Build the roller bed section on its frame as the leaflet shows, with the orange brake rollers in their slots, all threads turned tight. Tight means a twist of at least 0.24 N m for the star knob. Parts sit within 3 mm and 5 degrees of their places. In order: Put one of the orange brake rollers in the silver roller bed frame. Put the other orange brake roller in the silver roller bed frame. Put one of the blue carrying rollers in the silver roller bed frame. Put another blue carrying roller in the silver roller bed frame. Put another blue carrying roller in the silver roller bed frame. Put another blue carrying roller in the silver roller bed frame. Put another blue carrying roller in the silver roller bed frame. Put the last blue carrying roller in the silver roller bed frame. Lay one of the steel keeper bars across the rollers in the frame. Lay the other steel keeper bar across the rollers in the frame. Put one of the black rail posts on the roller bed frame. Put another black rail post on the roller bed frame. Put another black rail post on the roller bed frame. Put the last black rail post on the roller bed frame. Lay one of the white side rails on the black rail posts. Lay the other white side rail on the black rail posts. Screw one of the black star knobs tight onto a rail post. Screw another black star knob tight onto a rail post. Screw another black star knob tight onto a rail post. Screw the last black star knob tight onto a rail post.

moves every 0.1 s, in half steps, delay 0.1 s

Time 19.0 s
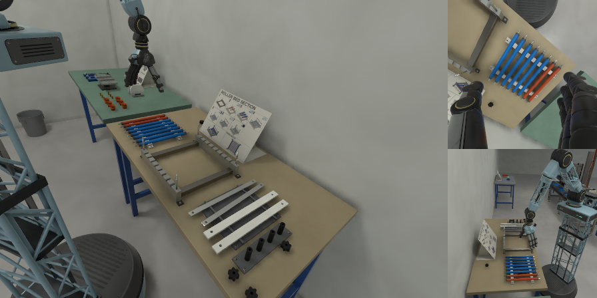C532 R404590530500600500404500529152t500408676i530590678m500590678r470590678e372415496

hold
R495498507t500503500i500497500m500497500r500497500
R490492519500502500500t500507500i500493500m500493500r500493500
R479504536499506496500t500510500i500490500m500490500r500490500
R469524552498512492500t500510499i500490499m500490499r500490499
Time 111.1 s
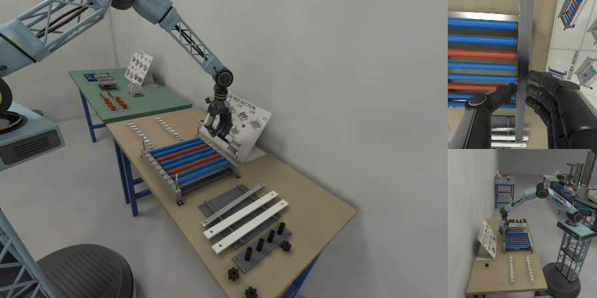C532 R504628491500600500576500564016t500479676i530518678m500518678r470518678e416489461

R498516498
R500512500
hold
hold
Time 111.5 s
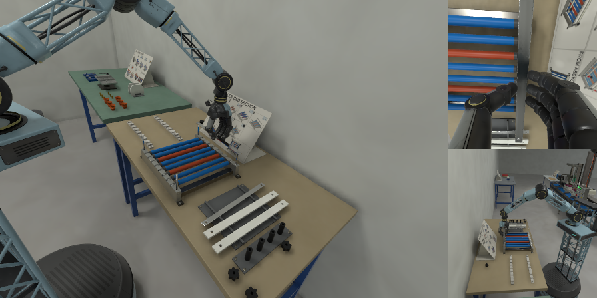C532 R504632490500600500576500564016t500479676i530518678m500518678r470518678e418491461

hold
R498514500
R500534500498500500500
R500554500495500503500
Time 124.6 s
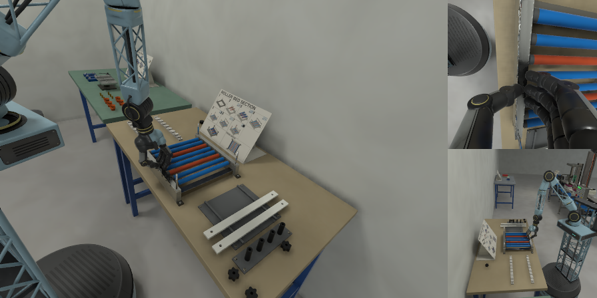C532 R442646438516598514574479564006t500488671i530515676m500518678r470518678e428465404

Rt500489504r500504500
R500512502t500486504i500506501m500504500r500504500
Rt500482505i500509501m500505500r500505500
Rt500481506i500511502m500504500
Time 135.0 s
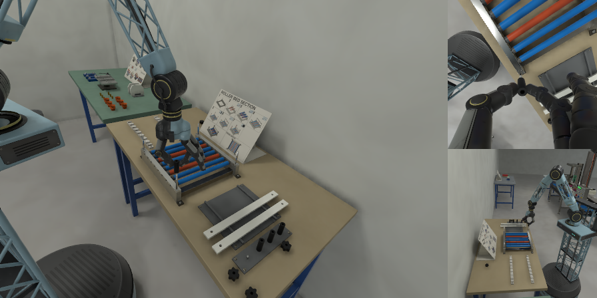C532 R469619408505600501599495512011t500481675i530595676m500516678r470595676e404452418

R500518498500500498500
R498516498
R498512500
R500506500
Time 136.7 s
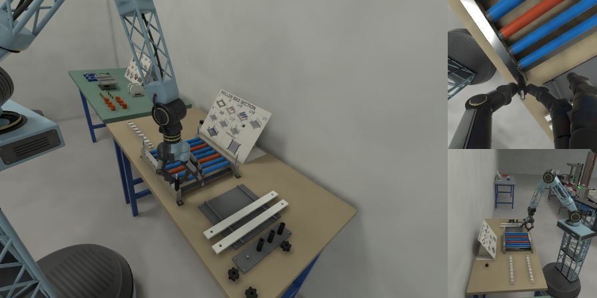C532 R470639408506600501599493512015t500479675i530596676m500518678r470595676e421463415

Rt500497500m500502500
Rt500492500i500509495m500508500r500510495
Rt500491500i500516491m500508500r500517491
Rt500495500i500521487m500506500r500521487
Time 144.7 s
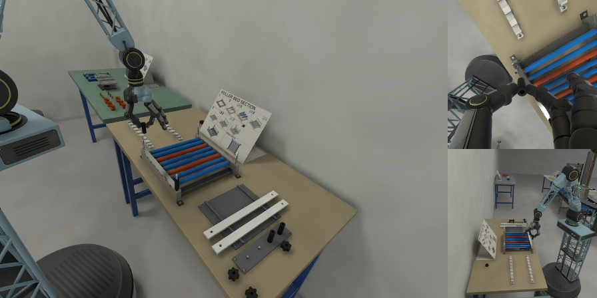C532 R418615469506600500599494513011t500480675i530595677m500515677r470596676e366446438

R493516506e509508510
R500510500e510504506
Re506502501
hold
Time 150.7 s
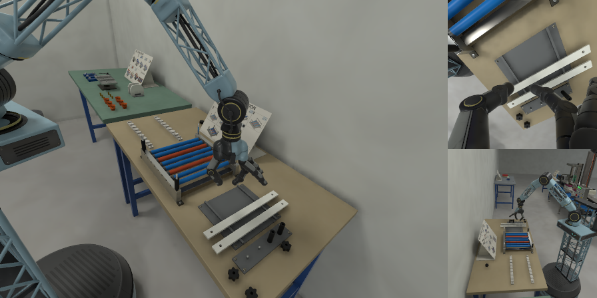C532 R523626393505600501599495512032t500471676i530625657m500526678r470624657e438476405

R599522424e562566457
R600524426e560572456
R598528428e557578454
R593530431e553582455
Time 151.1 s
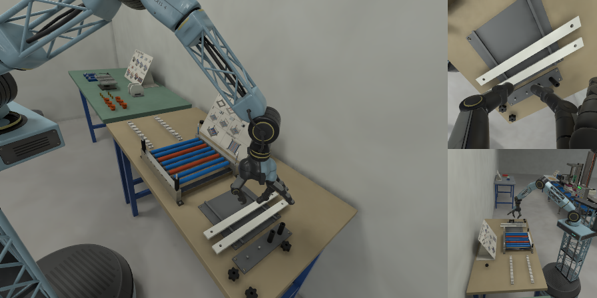C532 R544631378505600501599495512032t500471676i530625657m500526678r470624657e451491396

R579530443e544574461
R562530457e534564470
R541530472e526550478
R525530484e517536486
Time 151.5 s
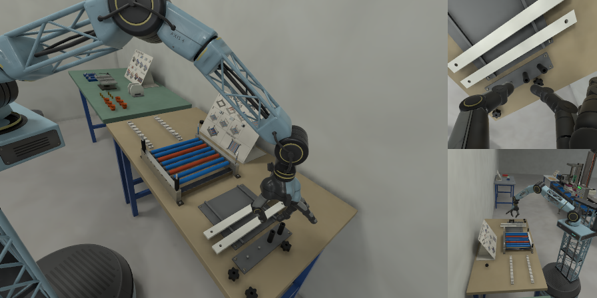C532 R557636369505600501599495512032t500471676i530625657m500526678r470624657e458503390

R513524493
R504518499
hold
hold
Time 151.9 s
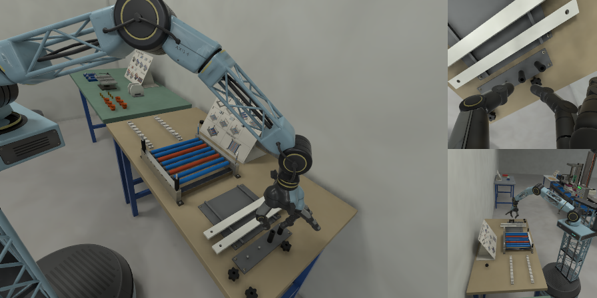C532 R559641367505600501599495512032t500471676i530625657m500526678r470624657e461509388

hold
R500500502
hold
R500500500
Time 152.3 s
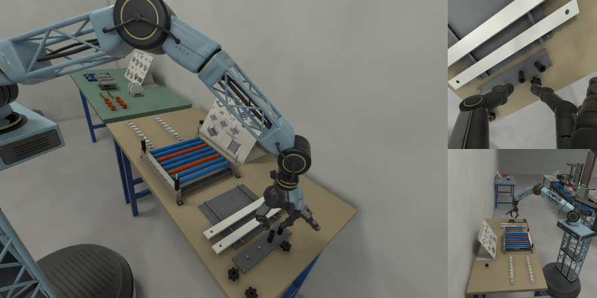C532 R559641367506600501599494512032t500471676i530625657m500526678r470624657e461509388

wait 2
R498516502
R499532504
R501546506
R503546503t500501500m500499500
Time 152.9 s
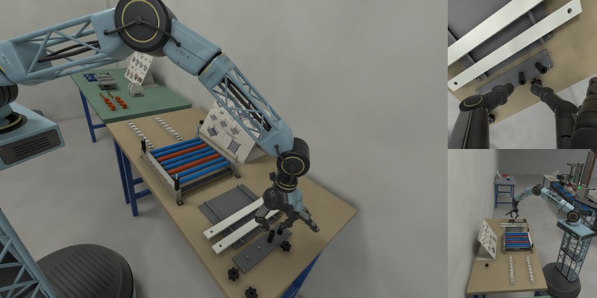C532 R559645367506600501599494512032t500471676i530625657m500526678r470624657e462511388

R500538502t500504500m500496500
R500526500
R500512500t500504500m500496500
Rt500504500m500496500
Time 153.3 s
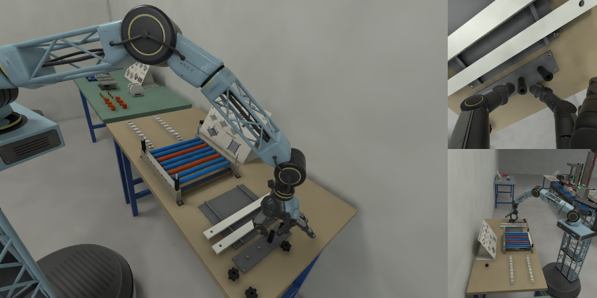C532 R560653368505600501599495512027t500473676i530625657m500524678r470624657e464517388

R500500500t500504500m500496500
Rt500504500m500496500
Rt500504500m500496500
Rt500504500m500496500
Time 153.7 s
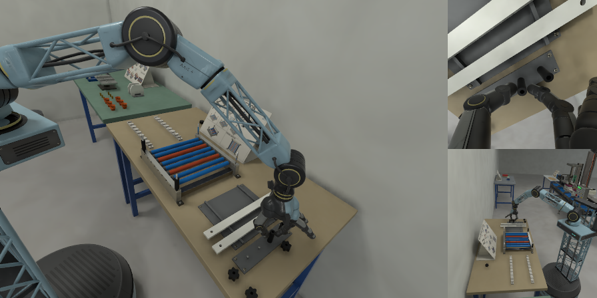C532 R560653368506600501599494512018t500478675i530625657m500519678r470624657e464517387

Rt500499500m500499500
Rt500505498i500497502m500491496r500498502
Rt500511495i500493506m500482492r500495504
Rt500517493i500493506m500475488r500493506
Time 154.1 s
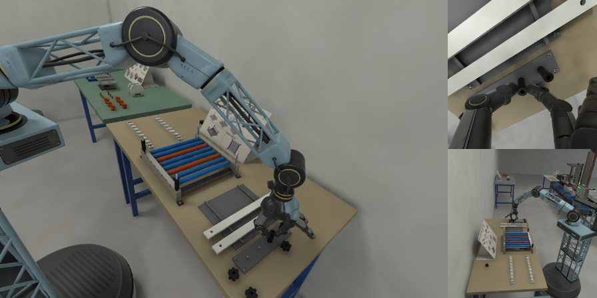C532 R560653368506600501599494512015t500479676i530624657m500517678r470624657e464517387

Ri500492506m500477490r500492506
Ri500492506r500492506
Ri500492506r500492506
R500496500i500492505r500492505
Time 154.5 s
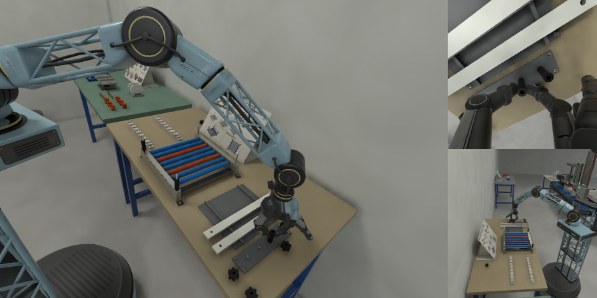C532 R560653368506600501599494512012t500481675i530615665m500516677r470616664e464517387

R500484500i500492505r500492505
R498468500i500492505r500492505
R496448509i500492505r500492505
R493436524i500492504r500492504
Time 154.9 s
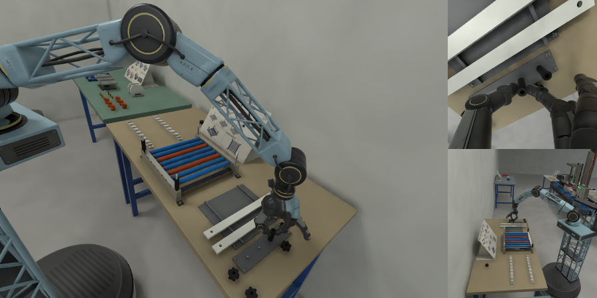C532 R560650368506600501599494512012t500481675i530606671m500516677r470606670e463515388

R485432551r500491504
R475434578
R469436595i500496501r500496502
R466440604
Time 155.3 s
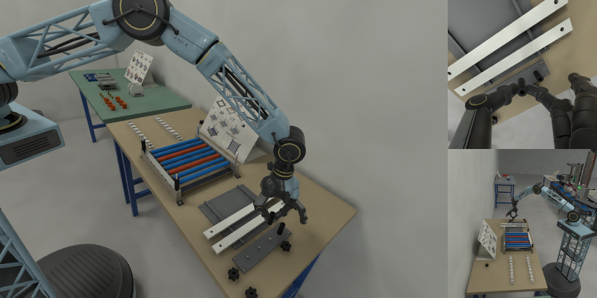C532 R557637377506600501599494512012t500481675i530597675m500516677r470596675e458503394

R467446608
R466450610
R464454611
R464456613
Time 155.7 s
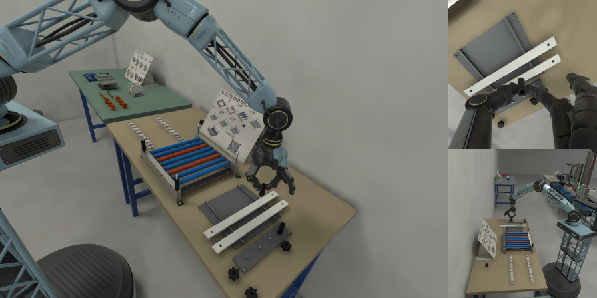C532 R550625399506600501599494512012t500481675i530594676m500516677r470595676e449492407

R464460613
R465464615
R463470617
R463474617
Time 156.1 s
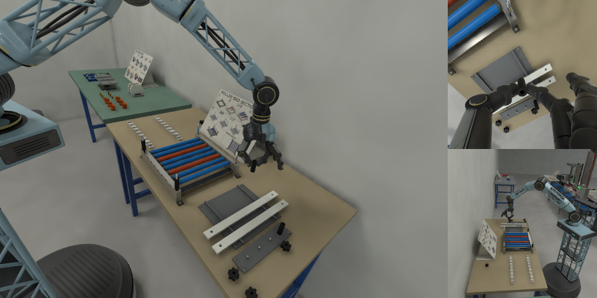C532 R542617423506600501599494512012t500481675i530594676m500516677r470595676e441484419

R463482615
R465490608
R472498591
R477506571
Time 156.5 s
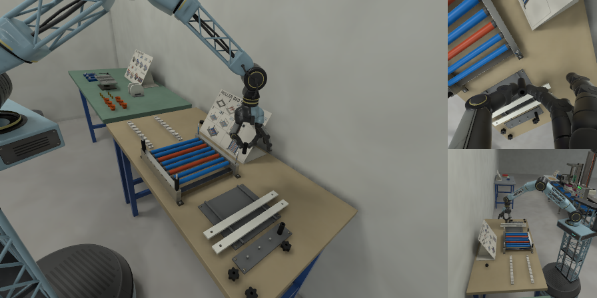C532 R534613447506600500599494512012t500481675i530594676m500516677r470595676e434482431

R483514551
R488518536
R494520520
R499516506
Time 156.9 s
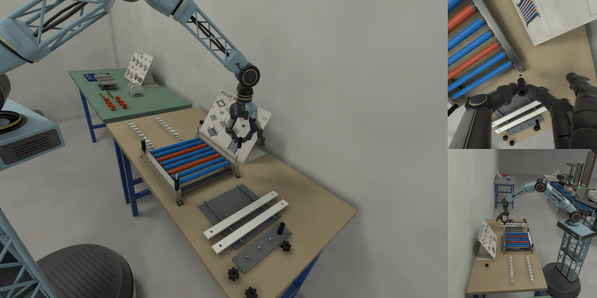C532 R530615458506600500599494512012t500481675i530594676m500516677r470595676e432483437

R500510500
hold
hold
hold
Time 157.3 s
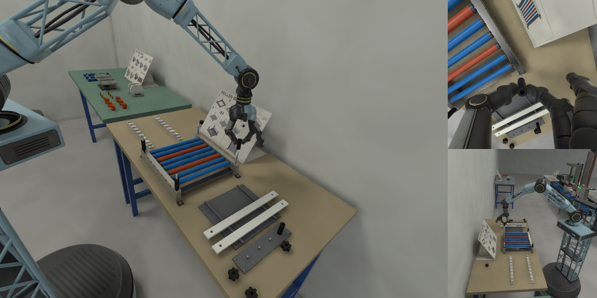C532 R530618459506600501599494512012t500481675i530594676m500516677r470595676e432485437

hold
R500506500
R500514500
R500520500
R500520500
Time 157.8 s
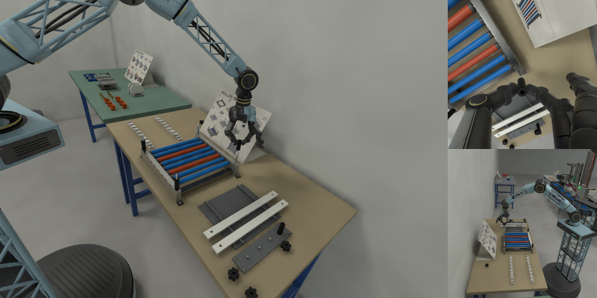C532 R530620459506600501599494512012t500481675i530594676m500516677r470595676e433485437

R500516498
R500512498
hold
hold
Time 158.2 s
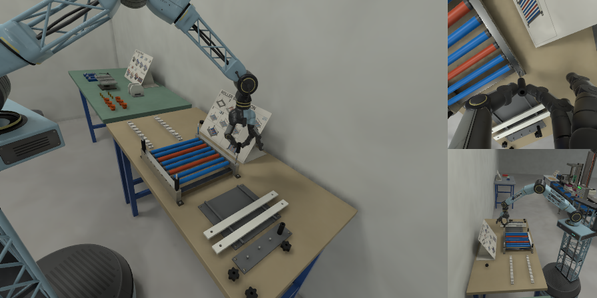C532 R530623459506600501599494512012t500481675i530594676m500516677r470595676e434487438

hold
R498512500
R498528500
R500546500
R500554502
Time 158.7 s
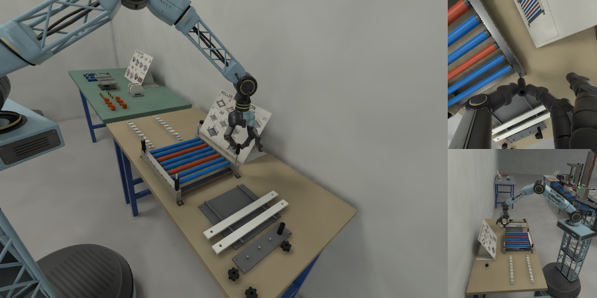C532 R530626459506600501599494512012t500481675i530594676m500516677r470595676e435488438

R500552500
R500542500t500511495m500483493
R500530500t500504499m500494498
R500520500t500499500m500501500
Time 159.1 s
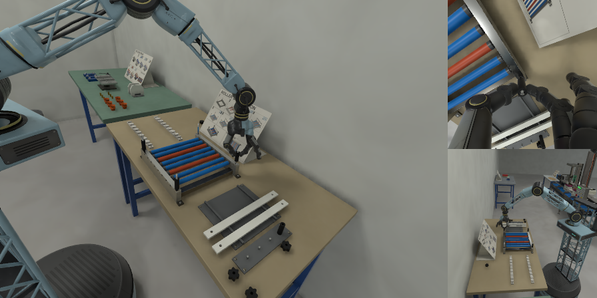C532 R530636459505600500599495512012t500481675i530594676m500516677r470595676e438494439

R500510500
Rt500499500
Rt500499500m500500499
Rt500497500i500504498m500503500r500504498
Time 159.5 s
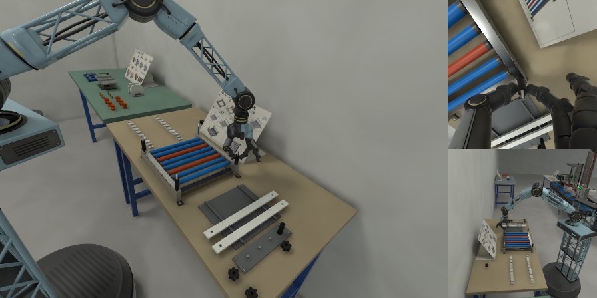C532 R530639459506600501599494512016t500479675i530594676m500518677r470595676e439496439

Rt500493500i500512494m500507500r500512494
Ri500516491m500507501r500517491
Rt500496501i500521488r500516490
R500496500i500515491r500515490
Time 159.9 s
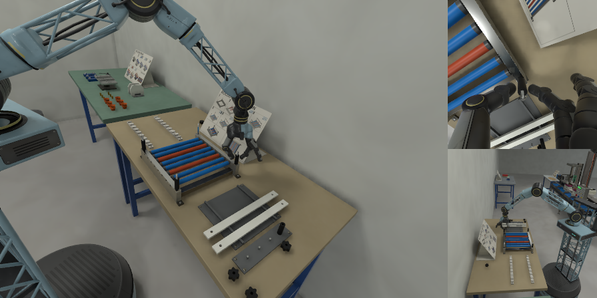C532 R530639459506600501599494512026t500474675i530604671m500523677r470605671e439496439

R498484500i500511492r500513491
R498468500t500499500i500507494m500502500r500509493
R497452497i500506495r500506495e480474503
R501444487m500501500e481470496
